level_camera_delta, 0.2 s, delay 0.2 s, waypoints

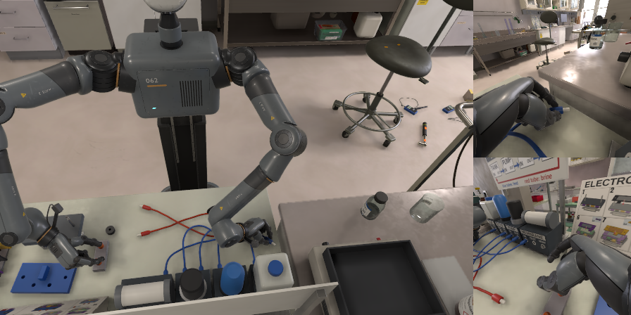R -390 984 373, 62 74 27, 40 0 -92, 19, tips 26 20 124, 26 72 125, 6 40 65, -13 38 59. L 171 1062 467, 49 85 -20, -41 2 -91, 0, tips 22 -40 123, 25 -64 126, 6 -40 65, -13 -38 59. Base. Camera 1937, 5 78 62, 100 -6 0

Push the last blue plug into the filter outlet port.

R500500500501501500499t500500500i500500500m500500500r500500500 L477453557501477500500t502483493i499514496m500501501r500500501
